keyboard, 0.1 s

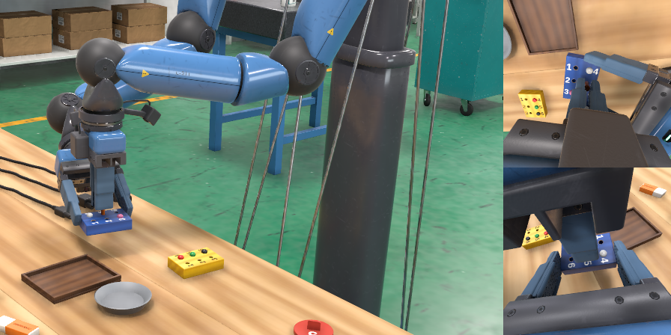R -215 511 1204, 40 50 -77, -89 0 -46, 74. L -213 488 1198, 0 100 0, -46 0 89, 8. Camera 579, 2 33 94, 100 -5 0

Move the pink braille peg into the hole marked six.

R> d1 x12 L> f2 x8
